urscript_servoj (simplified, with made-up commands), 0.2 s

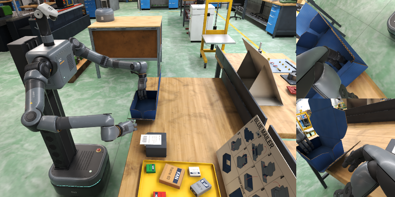R joints 13 60 -16 90 118 -59 -12, 534 -267 90, -27 72 -63, 93 37 3, 53, tips 17 12 124, 27 82 125, 6 82 124, -16 82 121. L joints 35 36 -33 90 64 -81 -62, 596 171 47, 18 24 -95, 8 96 26, 76, tips 16 -5 124, 28 -99 125, 6 -96 125, -17 -91 121. Torso joints 675. Base. Camera 763 -1159 843, -8 84 -53, 100 8 -4
right: servoj([0.2233, 1.0453, -0.2870, 1.5634, 2.0614, -1.0291, -0.2028])
right: rq_move(113)
right: set_thumb([0.017, 0.012, 0.124])
right: set_index([0.027, 0.082, 0.125])
right: set_middle([0.006, 0.082, 0.124])
right: set_ring([-0.016, 0.082, 0.121])
left: servoj([0.6133, 0.6356, -0.5779, 1.5637, 1.1243, -1.4159, -1.0851])
left: rq_move(54)
left: set_thumb([0.016, -0.005, 0.124])
left: set_index([0.028, -0.099, 0.125])
left: set_middle([0.006, -0.096, 0.125])
left: set_ring([-0.017, -0.091, 0.121])
set_torso([0.675])
set_base([0.000, 0.000, 0.0000])

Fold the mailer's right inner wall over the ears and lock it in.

right: servoj([0.1914, 1.0313, -0.2905, 1.5581, 2.0607, -0.9806, -0.1611])
right: set_index([0.027, 0.081, 0.125])
left: servoj([0.6533, 0.6158, -0.6066, 1.5276, 1.0948, -1.4425, -1.0323])
left: rq_move(30)
left: set_thumb([0.017, 0.001, 0.124])
left: set_index([0.028, -0.100, 0.125])
left: set_middle([0.006, -0.098, 0.124])
left: set_ring([-0.017, -0.095, 0.121])
set_base([0.000, 0.000, 0.0002])
